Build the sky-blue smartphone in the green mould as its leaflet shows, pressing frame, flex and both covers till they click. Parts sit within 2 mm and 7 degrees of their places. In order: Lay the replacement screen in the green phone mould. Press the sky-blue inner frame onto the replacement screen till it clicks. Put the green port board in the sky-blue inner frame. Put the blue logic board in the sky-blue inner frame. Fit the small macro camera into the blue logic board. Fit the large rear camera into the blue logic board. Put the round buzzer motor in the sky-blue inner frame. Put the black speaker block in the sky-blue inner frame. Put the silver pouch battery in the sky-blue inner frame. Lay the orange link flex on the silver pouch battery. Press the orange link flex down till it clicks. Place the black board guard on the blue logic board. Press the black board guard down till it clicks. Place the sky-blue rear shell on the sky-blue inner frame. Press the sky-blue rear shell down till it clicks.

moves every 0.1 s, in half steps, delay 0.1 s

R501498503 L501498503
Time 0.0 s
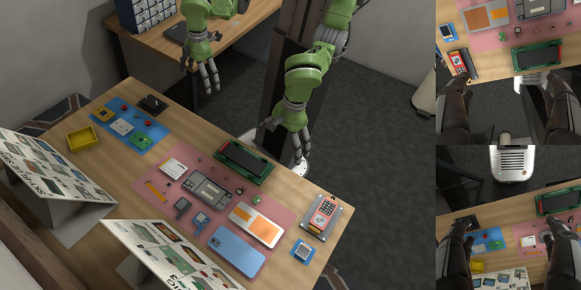C552 R481665448500600500563500422126t518426647i518574647m482574647r482426647e511629513 L544673386500600500437500578126t518574647i518426647m482426647r482574647e580633450

hold
Re500498500 Le499512497
hold
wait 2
R502500501
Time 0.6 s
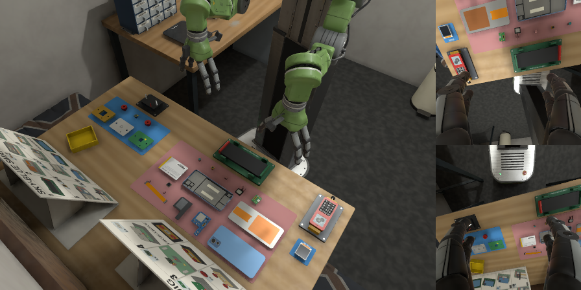C552 R481665448500600500563500422126t518426647i518574647m482574647r482426647e511629513 L544673386500600500437500578126t518574647i518426647m482426647r482574647e580635450

hold
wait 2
B505498508
B514493524
B525488543
B533485556
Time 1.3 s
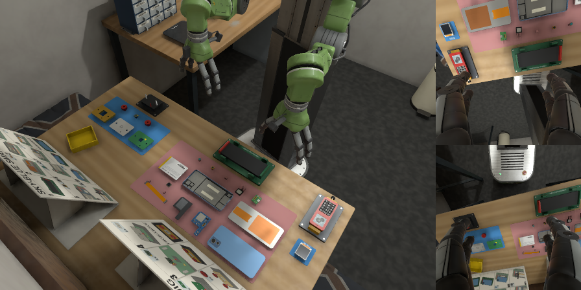C552 R481664446500600500565500424126t518426647i518574647m482574647r482426647e509629511 L546673385500600500435500576126t518574647i518426647m482426647r482574647e579635450

L488502497 B536484560
B533485555
B525488542
B513494524
hold
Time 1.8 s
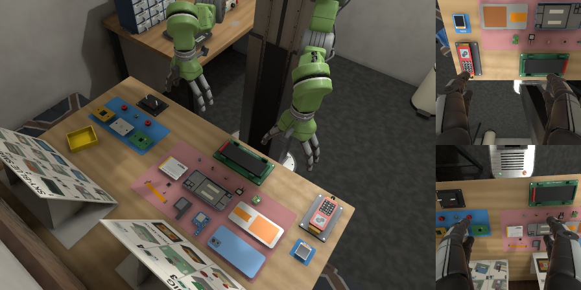C552 R473666425501600501578500437126t518426647i518574647m482574647r482426647e491629496 L548673378501600500422500562126t518574647i518426647m482426647r482574647e571635448

hold
hold
hold
hold
hold
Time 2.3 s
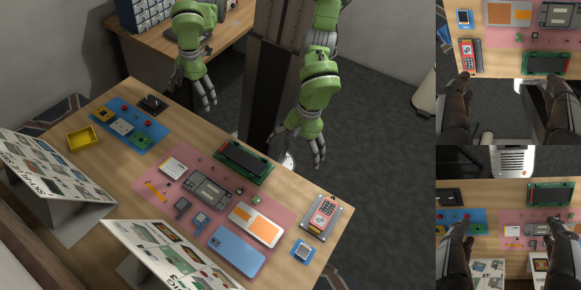C552 R476664425500600500579500439126t518426647i518574647m482574647r482426647e490629495 L552673379499600500421500561126t518574647i518426647m482426647r482574647e571635448

hold
hold
hold
hold
R501500503 L501500503
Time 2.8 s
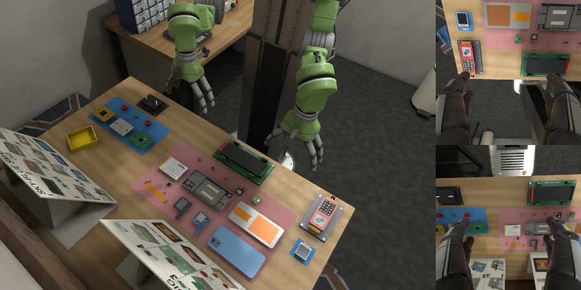C552 R475665424500600500579500439126t518426647i518574647m482574647r482426647e490629495 L550673378500600500421500561126t518574647i518426647m482426647r482574647e571635448

R498510499e499510497 L498510499e499510497
R498524499e500522500 L498522499e500522500
R499538502e500536500 L499536502e500536500
R501548503e500548500 L501546503e500546500
R501554503e500556500 L501554503e500552500
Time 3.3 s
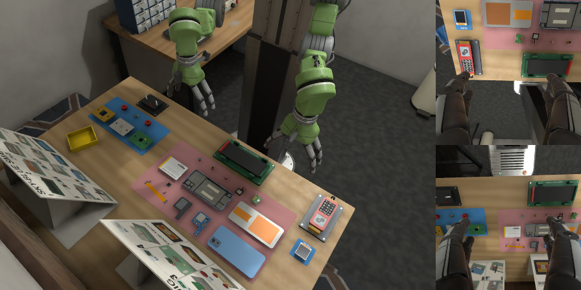C552 R475669424500600500579500439126t518426647i518574647m482574647r482426647e490633495 L550677378500600500421500561126t518574647i518426647m482426647r482574647e571639448

R501552503e500552500 L501552503e500552500
R501548503e500550500 L501550503e500550500
R499548502e500550500 L499548502e500550500
R499548502e500550500 L500548500e500548500
R499544502e500546500 L500544500e500546500
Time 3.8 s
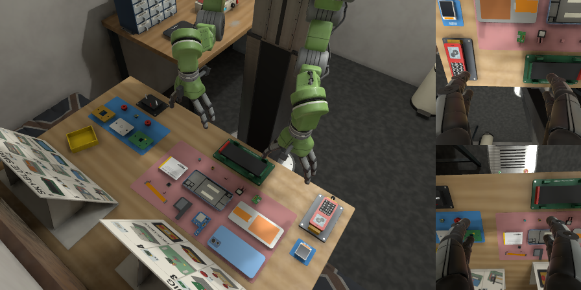C552 R475683424500600500579500439126t518426647i518574647m482574647r482426647e490647495 L550691378500600500421500561126t518574647i518426647m482426647r482574647e571652448

R501542503e500544500 L501542503e500544500
R501542503e500544500 L501542503e500544500
R501544503e500544500 L501544503e500546500
R501538503e500540500 L501538503e500542500
R501530503e500532500 L501528503e499536497
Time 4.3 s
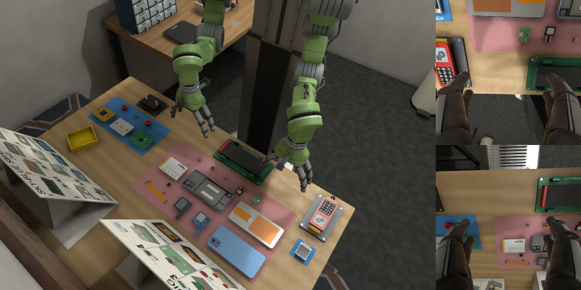C552 R475694424500600500579500439126t518426647i518574647m482574647r482426647e490658495 L550703378500600500421500561126t518574647i518426647m482426647r482574647e571664448

R502516501e499520497 L501514503e499522497
Re501508498 Le500508500
hold
hold
hold
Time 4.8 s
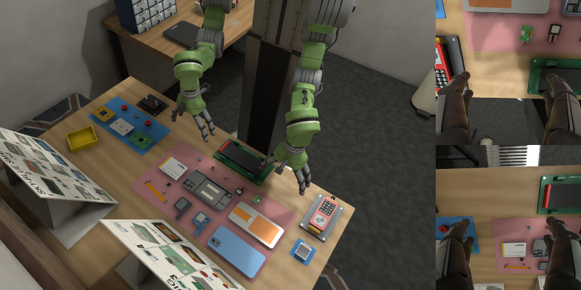C552 R475698424500600500579500439126t518426647i518574647m482574647r482426647e490663495 L550706378500600500421500561126t518574647i518426647m482426647r482574647e571668448

R499500502
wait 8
R471498520 L491500487500518500500t500499500i500501500m500501500r500499500
R439498536 L481500474500536500500t500493500i500507500m500507500r500493500
R415500549 L472498460500552500500t500488500i500512500m500512500r500488500
R405500553 L468498454500560500500t500489500i500511500m500511500r500489500
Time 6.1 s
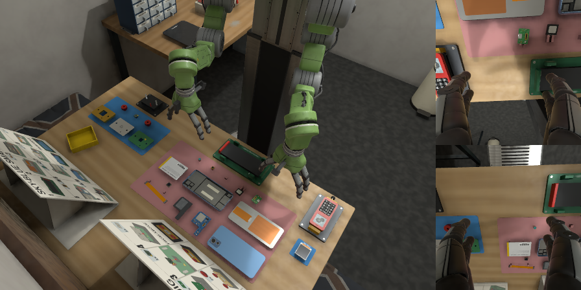C552 R469698427500600500579500439126t518426647i518574647m482574647r482426647e489663497 L549707375500600500429500570126t518572647i518428647m482428647r482572647e570669445

R401500555 L464498450500564500500t500491500i500511500m500511500r500489500
R401500555 L464498450499566502500t500494500i500511500m500511500r500489500
R401500555 L466498451499566502500t500495500i500511500m500511500r500489500
R401498555 L466498451499566502500t500495500i500504500m500504500r500496500
R404498555 L466498449498566499500t500493500i500504500m500504500r500496500
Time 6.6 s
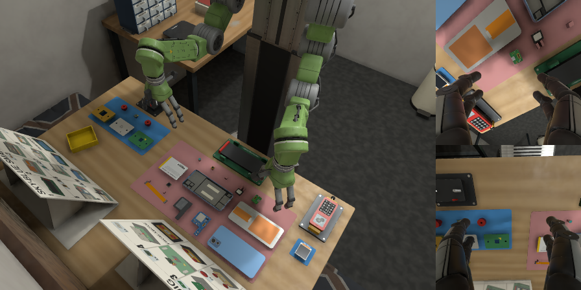C552 R445699441501600500579499439126t518426647i518574647m482574647r482426647e487661500 L540707363500600501477499597094t518557647i518447647m482447647r482553647e564670431

R410500551 L466500449497566501500t500501500i500505500m500505500r500495500
R425500542 L466502451499568502500t500492501i500520499m500520499r500480499
R443498533 L466506451499566502500t500499500i500501500m500501500r500499500
R469498519 L468516454500562500500t500494500i500504500m500504500r500496500
L473526459497554501500t500500499i500491500m500491500r500509500
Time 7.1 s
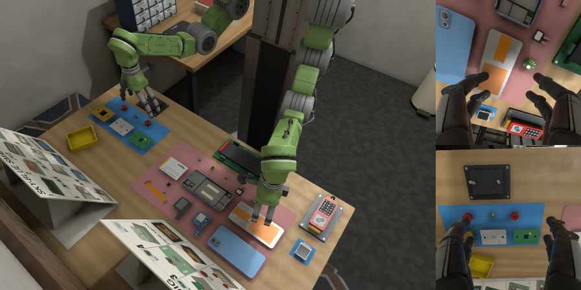C552 R424699452501600500579499439126t518426647i518574647m482574647r482426647e481660498 L531708349500600501536499593073t518549648i518460647m482460647r482540647e558670416

L482538472497538501500r500506500
R502498501 L491540487497520501500i500494500m500494500
L497528496497508501500
hold
hold
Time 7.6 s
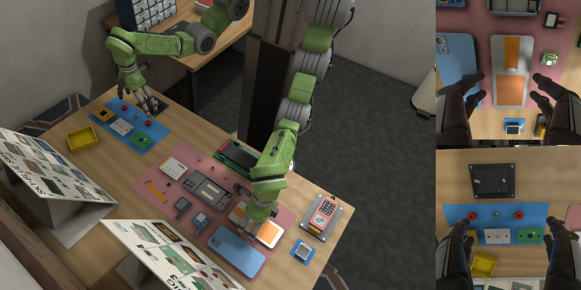C552 R422699453500600500579500439126t518426647i518574647m482574647r482426647e480659498 L526716342500600500561499579082t518549647i518451647m482451647r482549647e555672411

L503498504500500500500
hold
hold
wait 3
L500498504
hold
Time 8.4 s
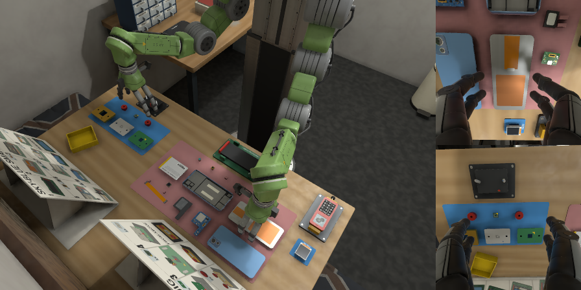C552 R422699453500600500579500439126t518426647i518574647m482574647r482426647e480659498 L526716342500600500562500579083t518549647i518451647m482451647r482549647e555672412

hold
hold
L501502507
L501508512
L500516509
L501520503
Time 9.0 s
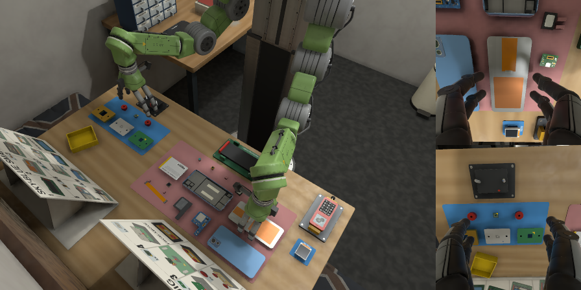C552 R422699453500600500579500439126t518426647i518574647m482574647r482426647e480660498 L526717344500600500562500579083t518549647i518451647m482451647r482549647e556673413

L502520501
L502516501
hold
L501502503
hold
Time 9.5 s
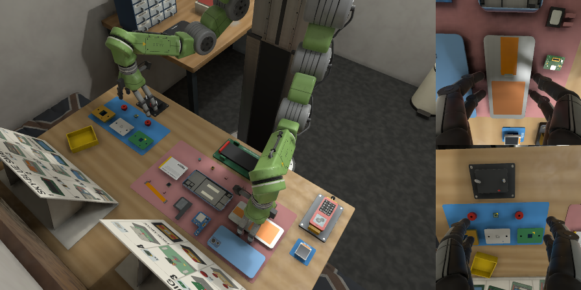C552 R422699453500600500579500439126t518426647i518574647m482574647r482426647e480659498 L526721344500600500562500579083t518549647i518451647m482451647r482549647e556674414

hold
Lt500495500i500504500m500504500r500496500
hold
Li500505500
Li500505500m500505500r500496500
Lt500501500r500496500
Lt500499500i500505500m500505500r500495500
Lt500498500i500506500m500506500r500494500
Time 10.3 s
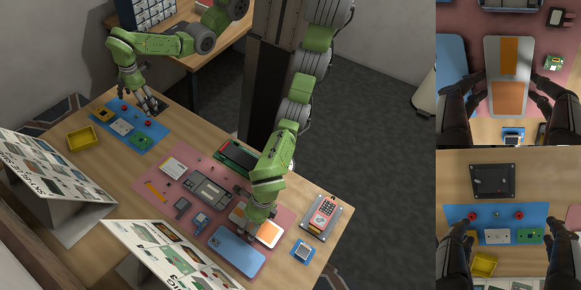C552 R422699453500600500579500439126t518426647i518574647m482574647r482426647e480660498 L526721344500600500562500579075t518545647i518454647m482454647r482546647e556674414

Lt500497500
Lt500496500i500506500m500506500r500494500
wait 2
L501500503
L501496503
L501490503
L500482500
L500476500
L502478501
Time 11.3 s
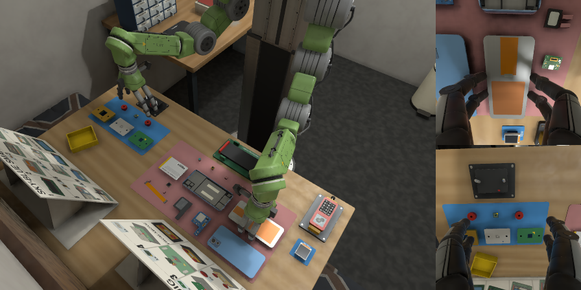C552 R422699453500600500579500439126t518426647i518574647m482574647r482426647e480660498 L526720344500600500562500579072t518544647i518455647m482456647r482544647e556673414

hold
L501496503
hold
hold
L500482513
L498466532
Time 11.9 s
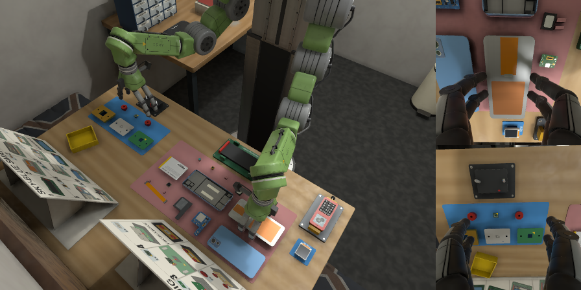C552 R422699453500600500579500439126t518426647i518574647m482574647r482426647e480659498 L526717344500600500562500579072t518544647i518455647m482456647r482544647e556673413

L495464564
L492476593
L490488612
L489496618
L490500621
